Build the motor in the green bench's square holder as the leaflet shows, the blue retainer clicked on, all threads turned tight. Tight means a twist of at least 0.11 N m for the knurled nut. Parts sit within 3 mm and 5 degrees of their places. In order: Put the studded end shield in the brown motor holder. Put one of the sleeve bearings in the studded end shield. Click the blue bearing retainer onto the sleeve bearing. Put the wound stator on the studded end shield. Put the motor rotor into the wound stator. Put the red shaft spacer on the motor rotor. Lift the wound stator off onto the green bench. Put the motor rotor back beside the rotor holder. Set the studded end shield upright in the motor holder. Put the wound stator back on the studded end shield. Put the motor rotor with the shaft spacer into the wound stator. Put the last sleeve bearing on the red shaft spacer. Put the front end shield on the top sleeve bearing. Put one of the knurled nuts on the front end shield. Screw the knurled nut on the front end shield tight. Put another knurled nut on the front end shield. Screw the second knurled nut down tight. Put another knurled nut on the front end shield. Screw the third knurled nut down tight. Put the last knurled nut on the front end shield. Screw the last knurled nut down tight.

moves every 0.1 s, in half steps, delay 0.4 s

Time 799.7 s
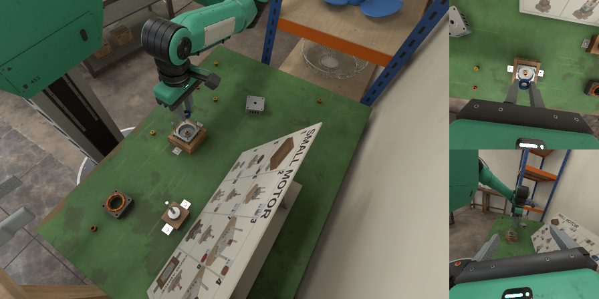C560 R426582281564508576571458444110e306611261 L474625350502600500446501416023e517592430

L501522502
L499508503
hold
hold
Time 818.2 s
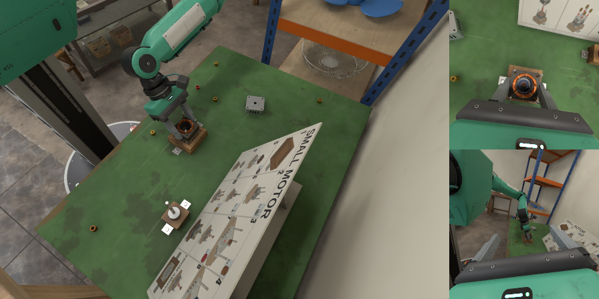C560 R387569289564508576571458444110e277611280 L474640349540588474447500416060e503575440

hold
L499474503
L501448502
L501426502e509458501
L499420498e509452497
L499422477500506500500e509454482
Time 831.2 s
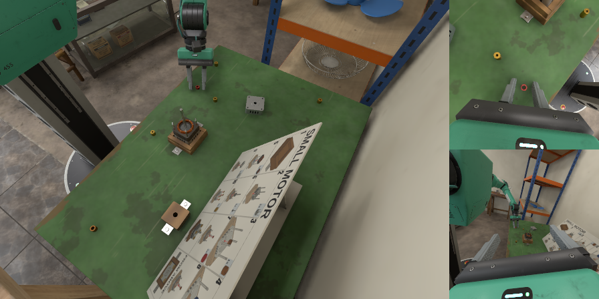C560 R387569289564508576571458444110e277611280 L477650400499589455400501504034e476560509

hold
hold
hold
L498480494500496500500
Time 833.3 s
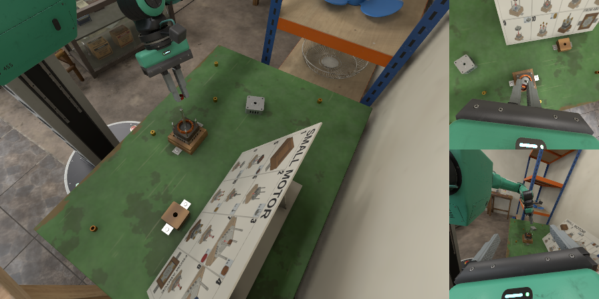C560 R387569289564508576571458444110e277611280 L474609348528590465421501439012e504556450

hold
hold
hold
hold
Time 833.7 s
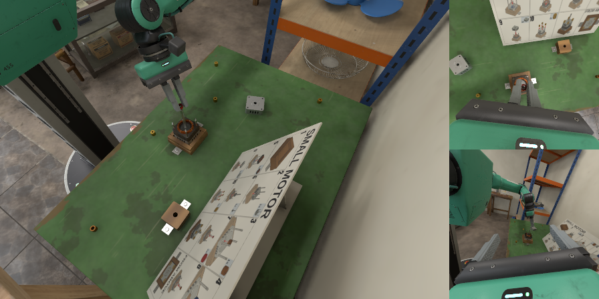C560 R387569289564508576571458444110e277611280 L474613348528589465421501439012e505557448

L499498504
hold
hold
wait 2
L499500503
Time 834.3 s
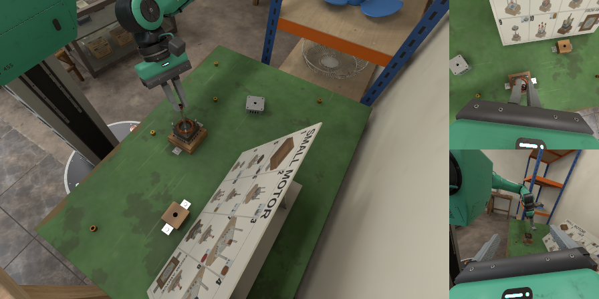C560 R387569289564508576571458444110e277611280 L474613348528589465421501439012e505557448

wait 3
L499500503497500499500
L501502504
L499504504497500499500
L499506504497500499500
L499508503
L499510503
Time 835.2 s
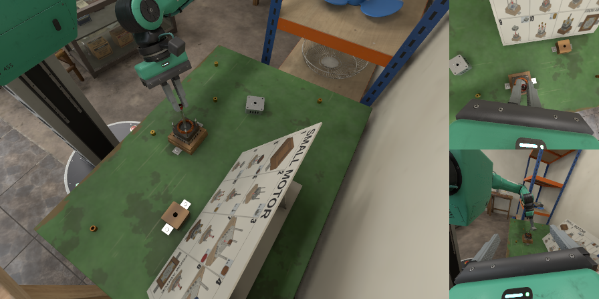C560 R387569289564508576571458444110e277611280 L474614348528589464421500439012e504558449

L499510503
L499512503
L501508502
hold
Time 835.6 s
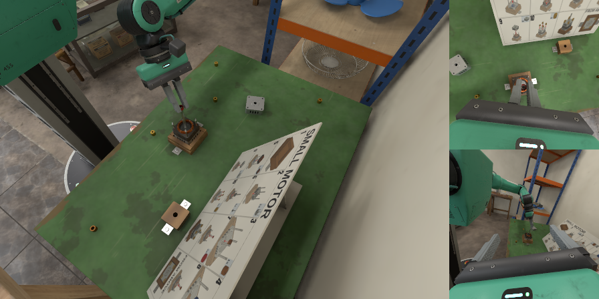C560 R387569289564508576571458444110e277611280 L474615348528589463421500439012e504559450

hold
L499498503
hold
L499506503
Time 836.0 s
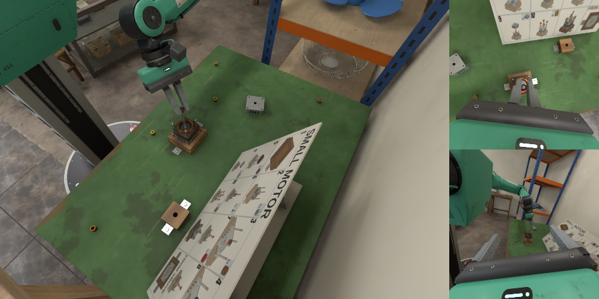C560 R387569289564508576571458444110e277611280 L474617348528589463421500439012e504561450

L499518503
L499528503
L499532503
L499532503
L499532503
L499532503e497516499
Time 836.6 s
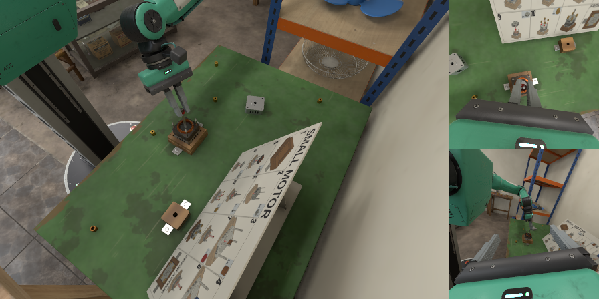C560 R387569289564508576571458444110e277611280 L474621348529589463421500439012e504563450

L499530503e499510496
L499528503
L499528503
L501520502
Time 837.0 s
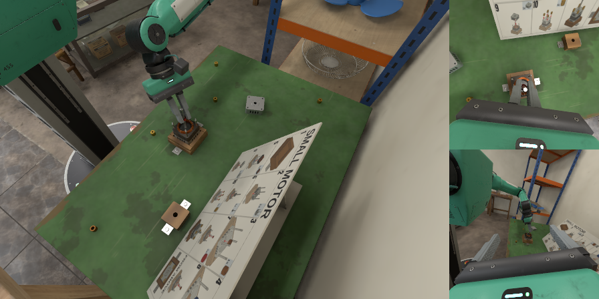C560 R387569289564508576571458444110e277611280 L474628348528589463421500439012e504567449

L499510503
hold
hold
hold
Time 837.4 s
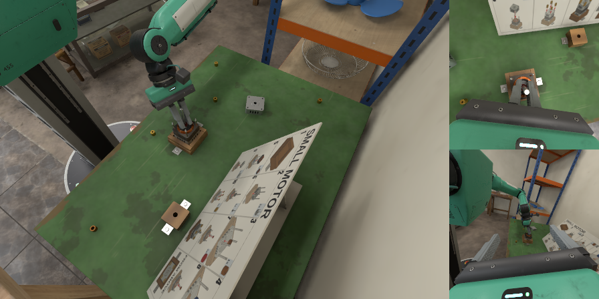C560 R387569289564508576571458444110e277611280 L474634348528589463421500439012e503569449

L499498503500500500510
L501498502500500500506
hold
hold
hold
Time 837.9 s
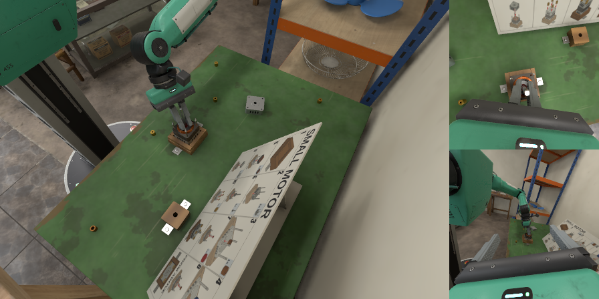C560 R387569289564508576571458444110e277611280 L474634348528589463421500439014e503570449

L499500503
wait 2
L499474503
L499446503
L501422502
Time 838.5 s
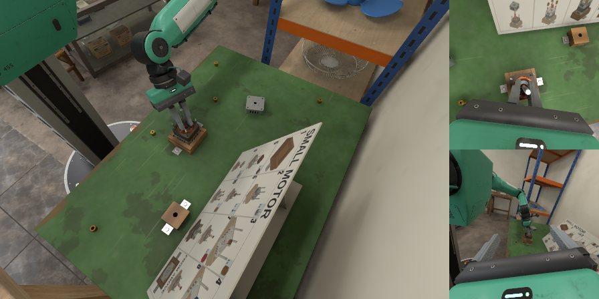C560 R387569289564508576571458444110e277611280 L474634348528589463421500439016e503570449

L501416502e506448500
L501412502e507442502
Re499498498 L497416497
L476442472498506501500
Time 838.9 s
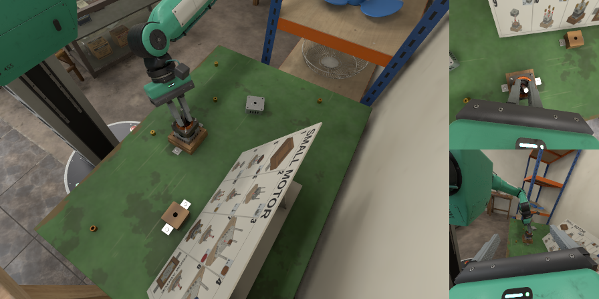C560 R387569289564508576571458444110e277611280 L474625348528589463421500439016e504566450

L455474441497514499500
L439506421499518498500
L434522412499520498517
L431530414497520499500
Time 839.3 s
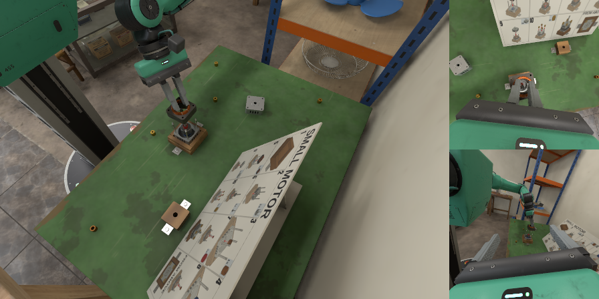C560 R387569289564508576571458444110e277611280 L471609345527588462419500441017e505555447

L429534416497520499500e483528394
L431536416497520499500e477524396
L431538416498520501500e473524401
L431538416498520501500e468528407
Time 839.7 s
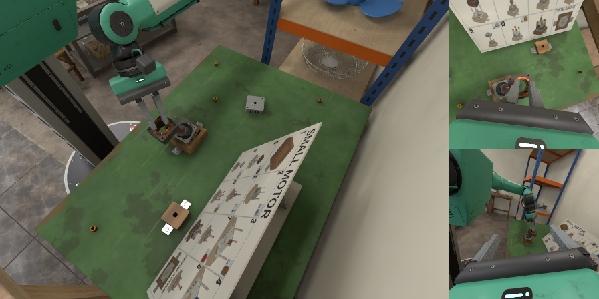C560 R387569289564508576571458444110e277611280 L458614327523588458412501453034e504560425

L431536414497520499500e462528407
L433536415497520499500e458530413
L433536415496522501500e453528417
L434538417496522501500e450528422
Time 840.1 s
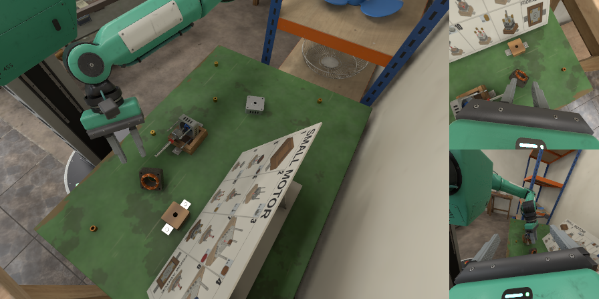C560 R387569289564508576571458444110e277611280 L443622308517588455406501466034e498565404

L434542419497520499500e447528425
L442546429497514499500e445532432
L453550444498508501500e454534450
L472546467498504501500
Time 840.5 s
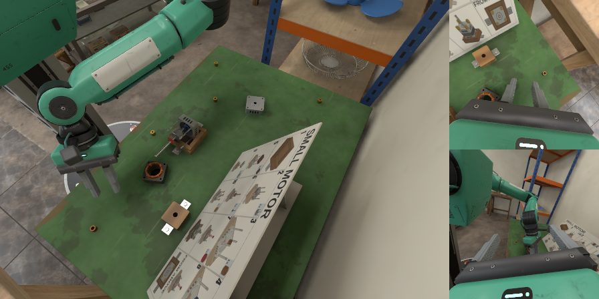C560 R387569289564508576571458444110e277611280 L431629292511587452402501479034e489570386

L489538487
L497520497
hold
hold
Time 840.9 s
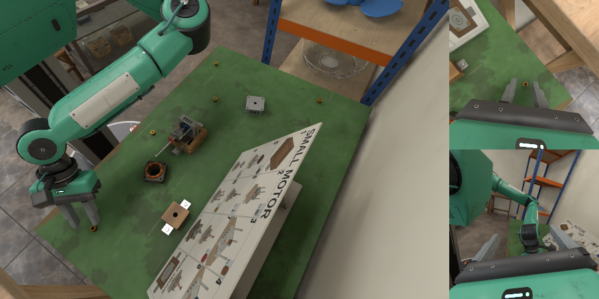C560 R387569289564508576571458444110e277611280 L420639280508587451401501486034e479576375

L501500504
hold
hold
hold
hold
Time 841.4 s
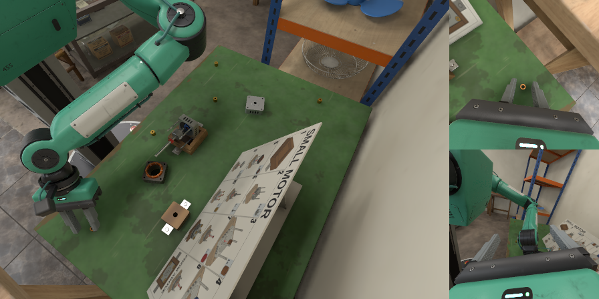C560 R387569289564508576571458444110e277611280 L420642279508587451401501487034e478578375

hold
L511494520513506495500
L522492541527514493500
L535488560541520490500
L544488574551526489500
L549484583557528487500
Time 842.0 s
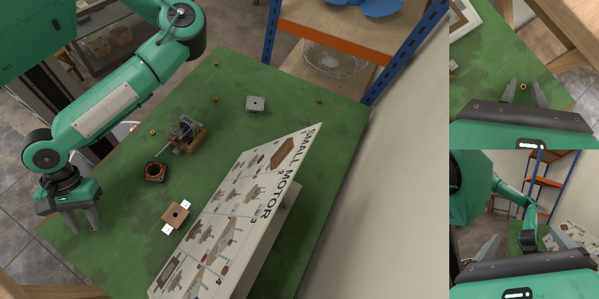C560 R387569289564508576571458444110e277611280 L420642280508587451401501487034e478577375

L550484586559530486500
L553482588561530486500
L555480587563530485500
L555476587563530485500
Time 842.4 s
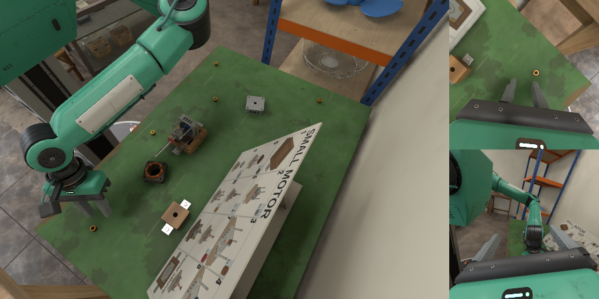C560 R387569289564508576571458444110e277611280 L429640292510597479401511504034e481567375

L555476587563530485500
L557476586561530486500e484456478
L557476582559528486500e479446475
L554480577551524487500e483452482
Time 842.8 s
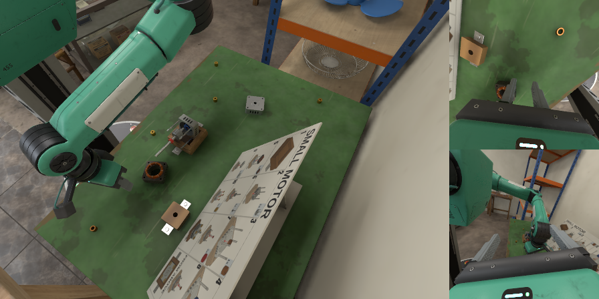C560 R387569289564508576571458444110e277611280 L442636312522595522407514534034e481558373

L546486567539518491500e488458489
L534500550521510495500e494474496
L522508533
L510508518
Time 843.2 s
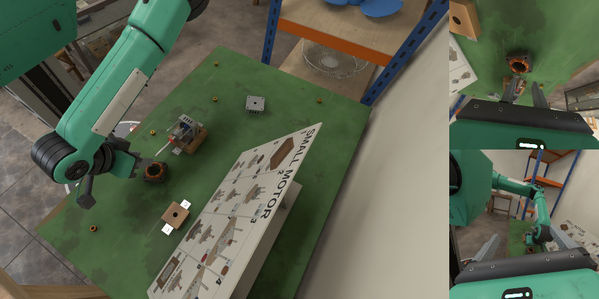C560 R387569289564508576571458444110e277611280 L452632326537579549416506553034e478549370

hold
hold
hold
hold
